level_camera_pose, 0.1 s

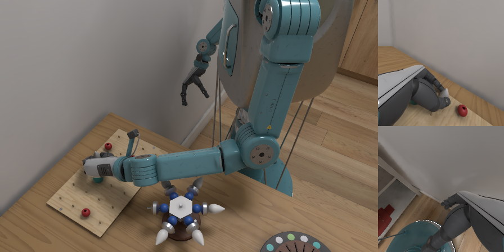R 29 1036 1094, 24 61 -75, -81 56 20, 96, tips 15 -12 123, 21 106 124, 4 106 125. L -265 809 612, -30 58 76, 93 -1 37, 8, tips 15 -30 124, 15 -62 126, 7 -44 71. Base. Camera 1598, 0 74 67, 100 0 0
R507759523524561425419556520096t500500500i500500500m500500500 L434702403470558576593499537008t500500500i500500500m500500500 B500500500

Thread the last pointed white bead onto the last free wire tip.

L434701403470558576593499537000t500492498i501508498m500500497
